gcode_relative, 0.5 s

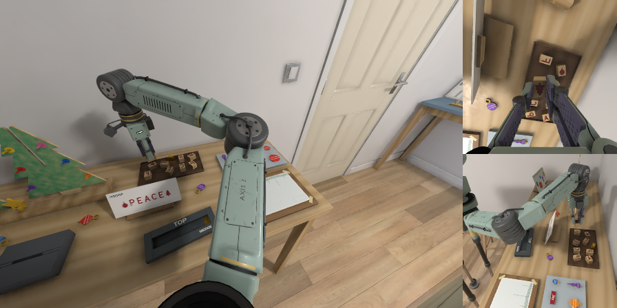R 769 91 135, 8 1 -100, 97 24 8, 21. Base. Camera 236 -31 495, 72 -28 -63, -36 -93 0

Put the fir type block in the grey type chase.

G91 G1 X-138.5 Y8.2 Z12.5 A-6.6 B-7.3 C42.1 S16.7
